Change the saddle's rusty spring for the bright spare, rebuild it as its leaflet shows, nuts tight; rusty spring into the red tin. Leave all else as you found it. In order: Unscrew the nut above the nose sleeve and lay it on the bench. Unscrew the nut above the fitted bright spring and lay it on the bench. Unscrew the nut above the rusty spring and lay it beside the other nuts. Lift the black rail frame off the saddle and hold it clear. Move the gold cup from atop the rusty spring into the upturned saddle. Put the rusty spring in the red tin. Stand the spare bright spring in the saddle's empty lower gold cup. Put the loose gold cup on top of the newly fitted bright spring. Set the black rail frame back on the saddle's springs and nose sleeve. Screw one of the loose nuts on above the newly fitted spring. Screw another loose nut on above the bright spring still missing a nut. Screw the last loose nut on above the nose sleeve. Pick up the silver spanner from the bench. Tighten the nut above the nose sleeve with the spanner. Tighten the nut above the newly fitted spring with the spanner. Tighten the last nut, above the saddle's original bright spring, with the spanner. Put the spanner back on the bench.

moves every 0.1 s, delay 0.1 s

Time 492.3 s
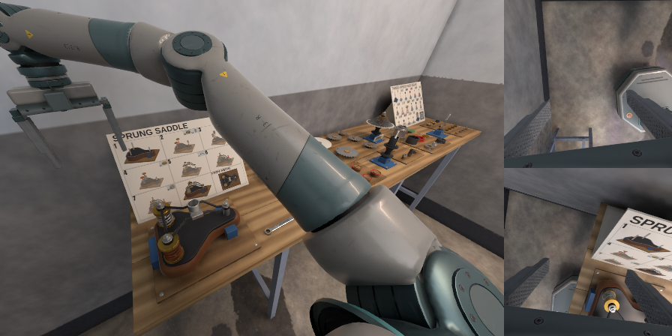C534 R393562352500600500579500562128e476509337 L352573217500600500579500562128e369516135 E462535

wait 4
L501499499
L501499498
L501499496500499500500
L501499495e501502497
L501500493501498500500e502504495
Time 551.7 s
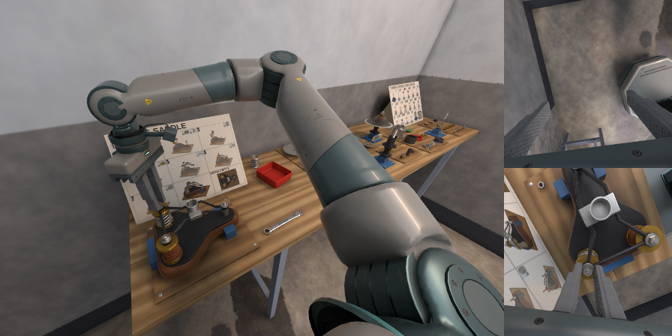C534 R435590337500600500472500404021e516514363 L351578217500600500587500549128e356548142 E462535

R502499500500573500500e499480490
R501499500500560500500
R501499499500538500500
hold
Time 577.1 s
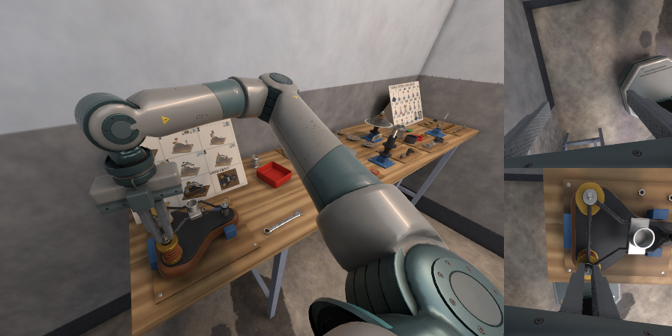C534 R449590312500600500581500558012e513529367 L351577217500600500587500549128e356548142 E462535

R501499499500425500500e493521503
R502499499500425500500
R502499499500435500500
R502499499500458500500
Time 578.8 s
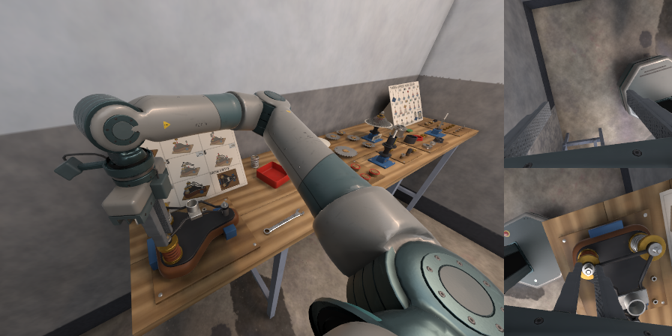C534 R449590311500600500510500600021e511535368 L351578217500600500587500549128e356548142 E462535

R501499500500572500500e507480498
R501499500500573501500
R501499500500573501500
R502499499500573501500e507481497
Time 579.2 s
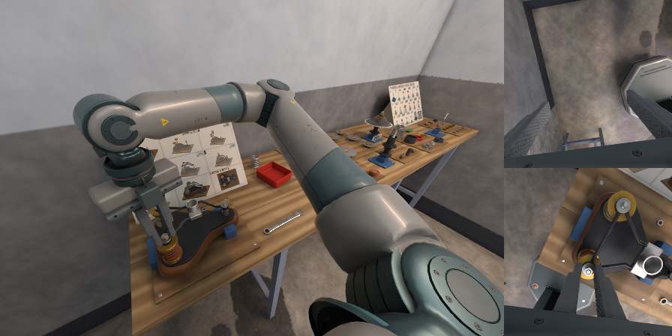C534 R449590311500600500580499560021e513528367 L351578218500600500587500549128e356548142 E462535

R502499500499573500500
R502499500499573500500e506479495
R501499500500573500500
R501499500500573500500
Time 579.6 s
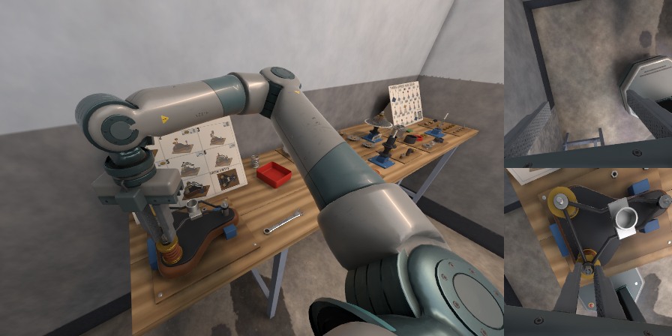C534 R450590311501600500596499470021e515521366 L351578218500600500587500549128e356548142 E462535

R501499499500572501500e505478493
R501499500500572501500
R502499500500572501500
R502499500500573500500e504476490
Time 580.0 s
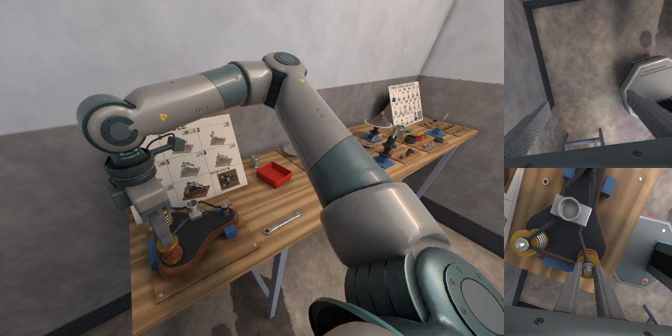C534 R449590311500600500542500409021e516514363 L351578218500600500587500549128e356548142 E462535

R501499500500573500500
R501499500500573500500
R501499499500573500500e503475487
R501499500500570500500
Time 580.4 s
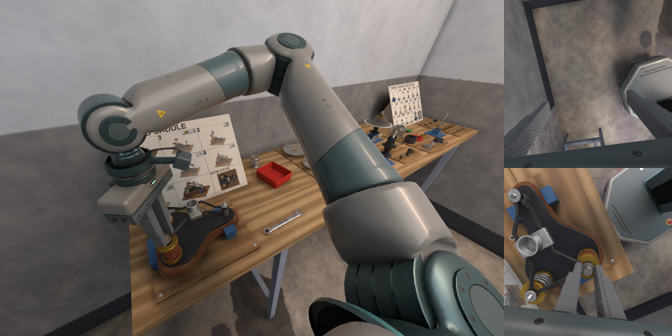C534 R449590311500600500471500404021e518506359 L351578218500600500587500549128e356548142 E462535

R501499500500552500500
hold
hold
R502499500
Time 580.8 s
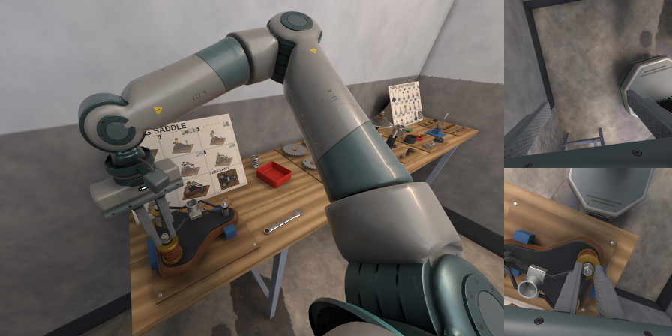C534 R449590312500600500424500435021e518501357 L351578218500600500587500549128e356548142 E462535

hold
hold
hold
R501499500501500500479
hold
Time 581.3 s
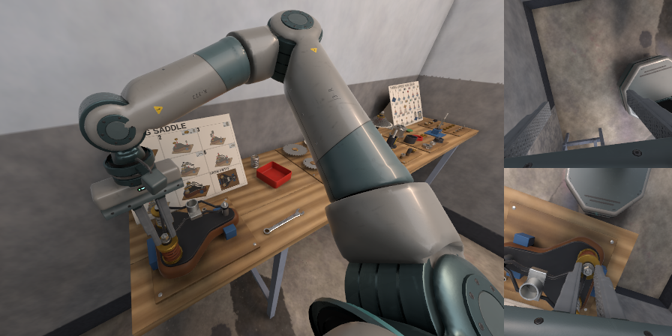C534 R449590312500600500424500435012e518501357 L351578218500600500587500549128e356548142 E462535

hold
hold
R501499499500498501500
R501499499500479501500
R501499499500456500500e498516510
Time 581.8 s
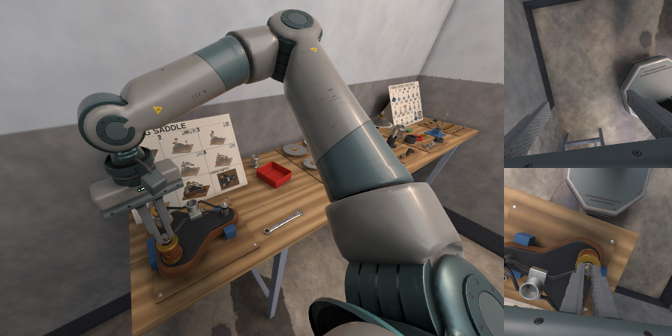C534 R449590312500600500432500427012e518501357 L351578218500600500587500549128e356548142 E462535

R501499499500436500500
R501499499499428500500
R501500499499426500500e496527513
R501500499499426500500
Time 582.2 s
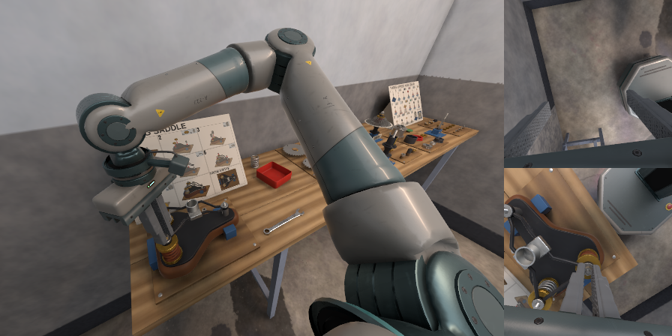C534 R449590311500600500495500400012e517509361 L351578217500600500587500549128e356548142 E462535

R501500499499425500500
R501500499499425500500e495526510
R501500499499425500500
R501500499499425500500
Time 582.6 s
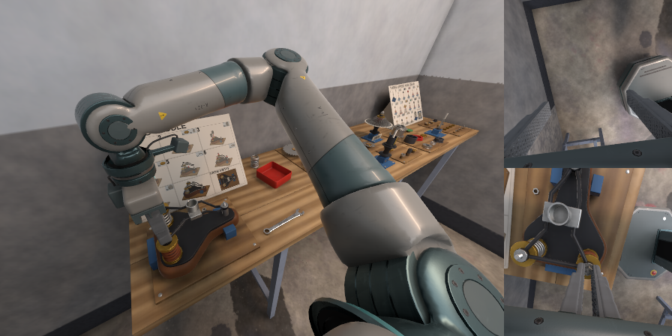C534 R449590311500600500572500430012e516517364 L351578217500600500587500549128e356548142 E462535

R501500499499425500500e495525508
R501500499499425500500
R501500499499425500500
R501499499500425500500e493523505
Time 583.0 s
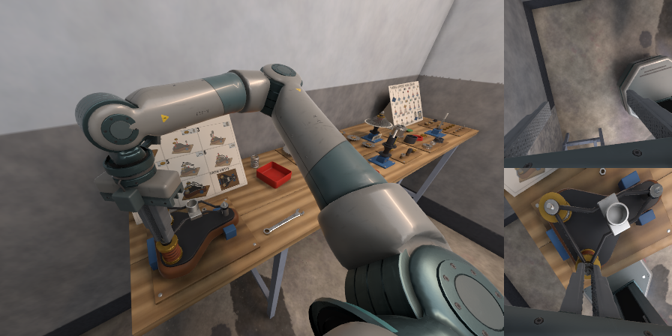C534 R449590312500600500598500519012e514525366 L351578217500600500587500549128e356548142 E462535

R501499499500425500500
R501499499500425500500
R501499499500425500500e493521503
R501499499500425500500
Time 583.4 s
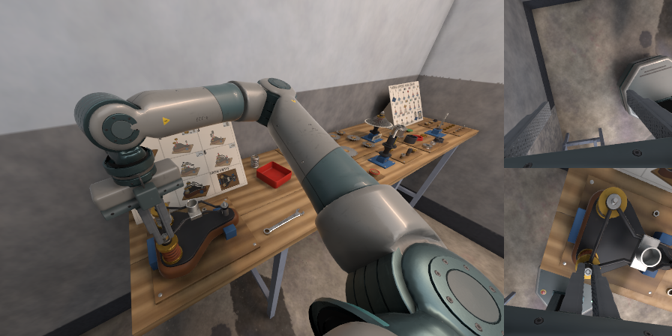C534 R449590311500600500550500587012e512532368 L351578217500600500587500549128e356548142 E462535

R501499499500425500500
R501499499500428500500e493520502
R501499499500447500500
R501500499500470500500
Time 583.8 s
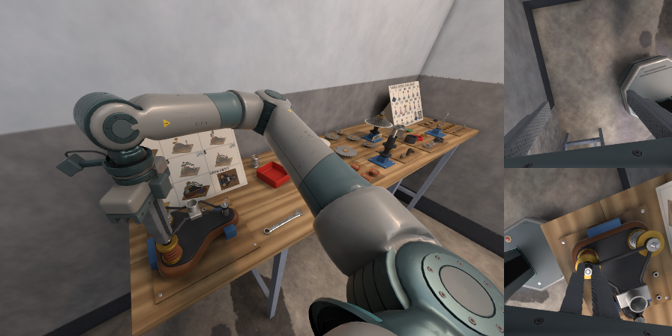C534 R449590311500600500483500598012e510538368 L351578217500600500587500549128e356548142 E462535

hold
hold
hold
hold
R502500500500500500510
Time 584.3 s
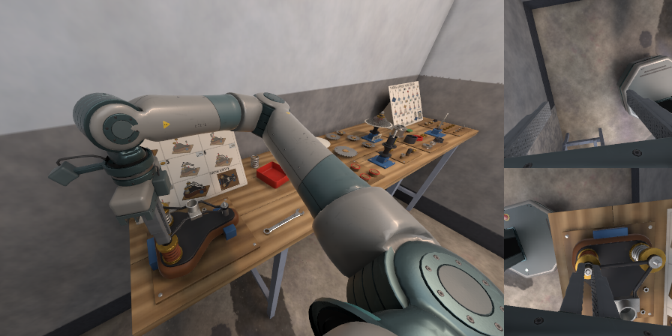C534 R449590311500600500473500596012e510539369 L351578217500600500587500549128e356548142 E462535

R502500500500500500509
R502499500
hold
R501499500500509500500
R501499500500527500500
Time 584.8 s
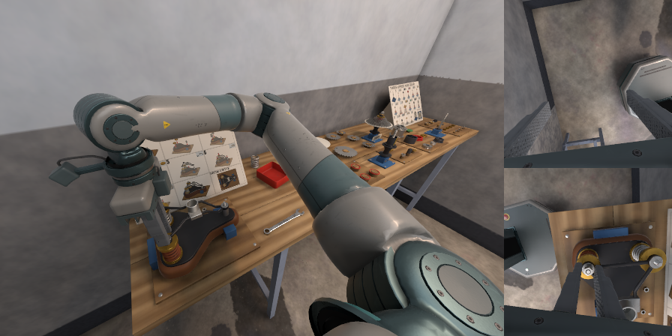C534 R450590311500600500473500596021e510539369 L351578217500600500587500549128e356548142 E462535

R501499500500545500500e504488499
R501499499500556501500
R501499500500559501500
R501499500500560500500e505483498
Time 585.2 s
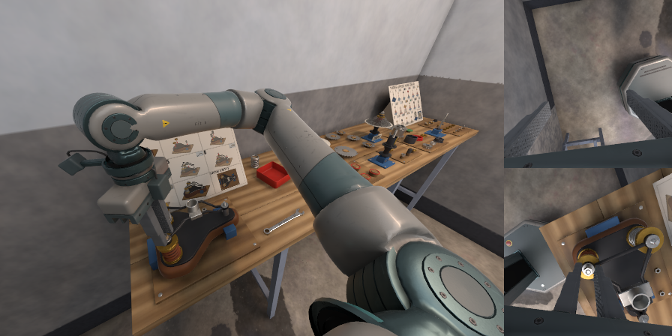C534 R449590311500600500522500598021e511534368 L351578217500600500587500549128e356548142 E462535

R502499500500552500500
R502499500500534500500
hold
hold
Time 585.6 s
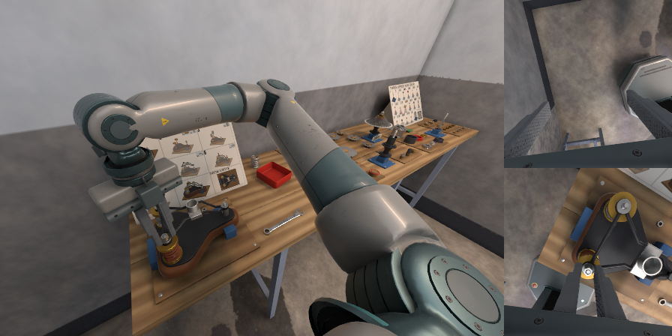C534 R450590312501600500569499572021e512530368 L351578218500600500587500549128e356548142 E462535

hold
hold
R501499499500500500479
hold
hold
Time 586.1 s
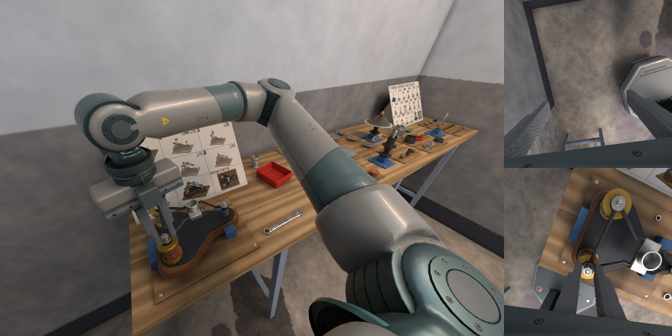C534 R450590311501600500570499571012e512530368 L351578218500600500587500549128e356548142 E462535

hold
R501499500500493501500
R501498500500480501500
R501497500500474500500
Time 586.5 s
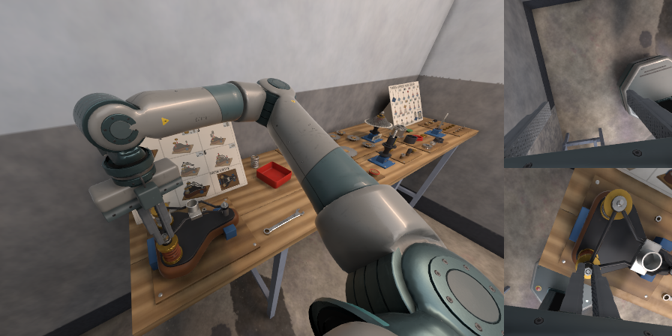C534 R449590311500600500565500576012e512531368 L351578218500600500587500549128e356548142 E462535

R501498500500479500500
hold
hold
hold
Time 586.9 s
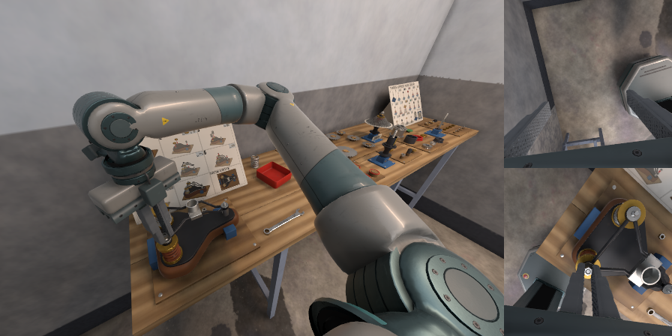C534 R449589311500600500550500587012e512532368 L351578217500600500587500549128e356548142 E462535

hold
R501494500
R502489502500503500500
R505484510500511500500
R508483522500523500500
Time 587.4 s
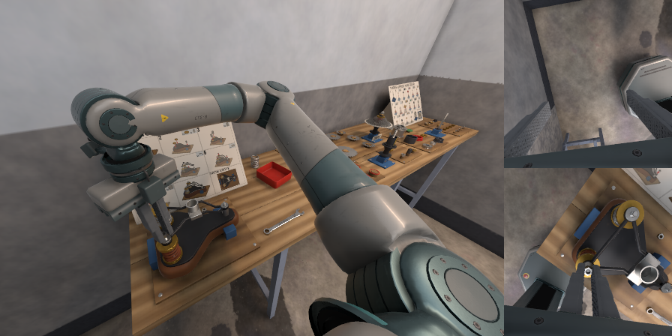C534 R450587312500600500553500585012e513531368 L351578217500600500587499549128e356548142 E462535

R513483538500536500500e535488506
R517484550500547500500e545490508
R519489559500553500500e550492508
R520494562501556500500e549497507
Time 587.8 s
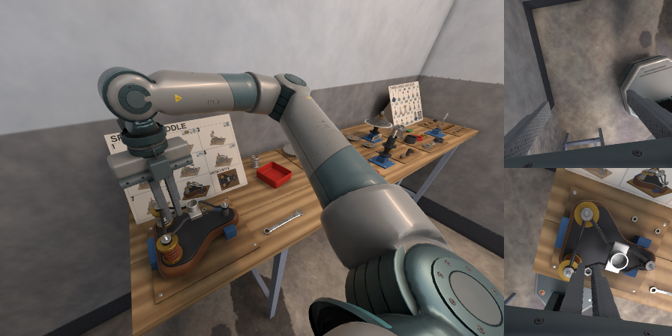C534 R454582327500600499586500551012e526527370 L351578218500600500587500549128e356548142 E462535

R520503563501557500500e546502506
R520512561501557500500e542507505
R519523557501557500500
R517534552501557500500
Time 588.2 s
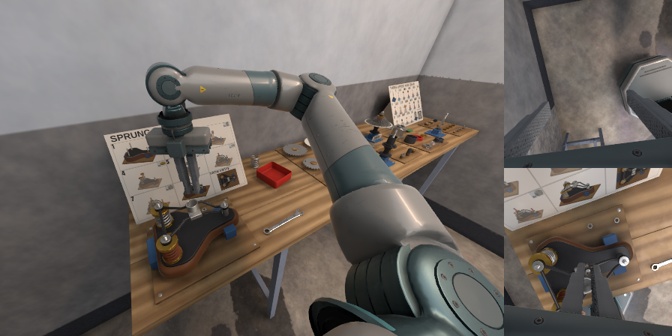C534 R460585347500600499599499488012e541529372 L351578217500600500587499549128e356548142 E462535

R515544544501557500500
R512552536501557501500
R509558526501556501500e514524504
R507560518501555501500
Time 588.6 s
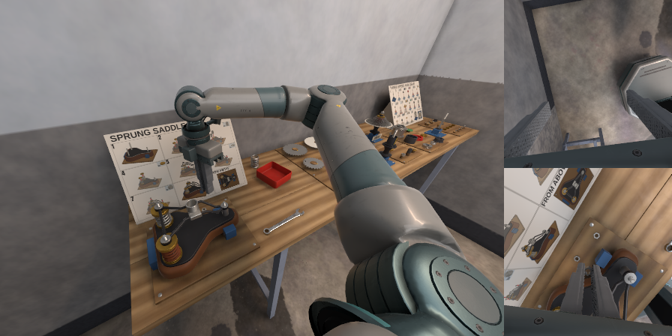C534 R464604361500600500565499424012e548537373 L351577217500600500587500549128e356548141 E462535

R505555511501549500500
R503547506500541500500
R502533502500527500500
R501521500
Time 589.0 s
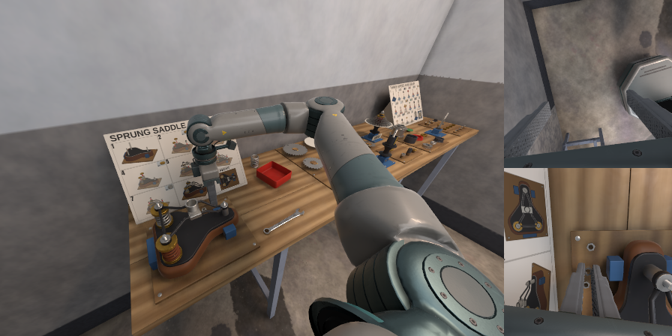C534 R465618363501600499528499404012e549544374 L351577217500600500587500549128e356548142 E462535

R501510500
hold
hold
hold
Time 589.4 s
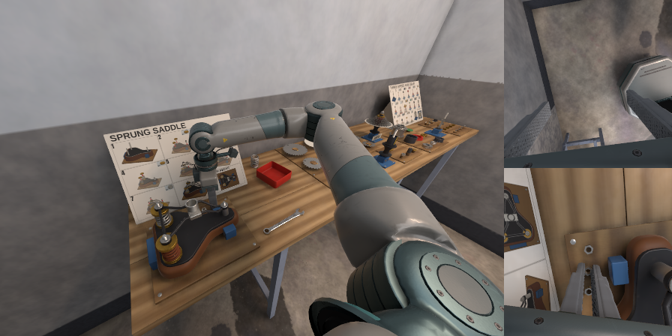C534 R465620363500600500524500403012e549545375 L351577217500600500587500549128e356548142 E462535

R501499499500500501514
hold
hold
hold
